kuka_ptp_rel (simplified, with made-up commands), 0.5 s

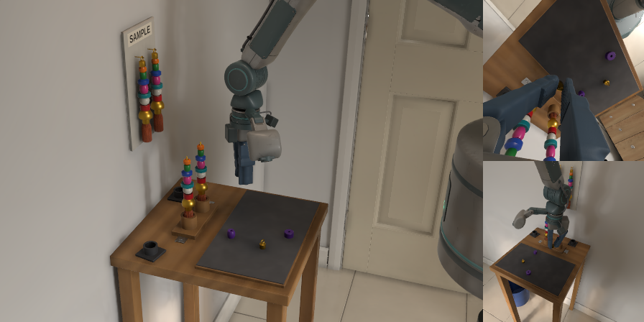R joints -7 59 90 6 33 -46, 617 87 913, -4 5 -100, -74 67 6, 11. Torso joints 364. Base. Camera -44 1178 1609, 47 -76 -45, -85 -53 1

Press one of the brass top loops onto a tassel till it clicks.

PTP_REL {A1 0.05, A2 -5.18, A3 -3.45, A4 1.94, A5 8.14, A6 17.04}
GRIP(8.1)
